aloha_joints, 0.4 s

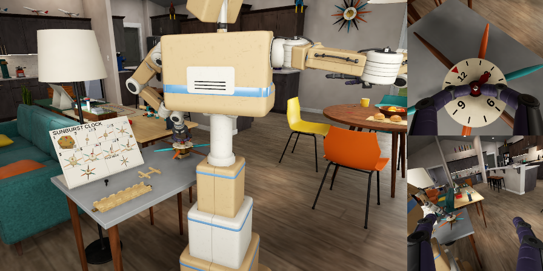R joints 105 123 -100 101 -56 70 144, 235 -452 494, 54 83 -14, 79 -56 -27, 126, tips 0 -74 146, 0 74 147. L joints 37 58 -107 113 17 -64 -164, 301 359 98, 51 18 -84, 40 -92 4, 13, tips 0 16 130, 0 -14 131. Torso joints 698. Base. Camera -1069 -385 637, 87 38 -31, 40 -92 -2
[0.644, 1.020, -1.863, 1.973, 0.294, -1.123, -2.862, 0.10, 0.000, 0.016, 0.130, 0.000, -0.014, 0.131, 1.834, 2.149, -1.743, 1.767, -0.981, 1.229, 2.511, 1.00, 0.000, -0.074, 0.146, 0.000, 0.074, 0.147, 0.698, 0.000, 0.000, 0.000]

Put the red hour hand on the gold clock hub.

[0.692, 1.000, -1.948, 1.951, 0.339, -1.112, -2.845, 0.00, 0.000, 0.010, 0.127, 0.000, -0.002, 0.125, 1.835, 2.149, -1.744, 1.767, -0.981, 1.229, 2.511, 1.00, 0.000, -0.074, 0.146, 0.000, 0.074, 0.147, 0.698, 0.000, 0.000, 0.000]
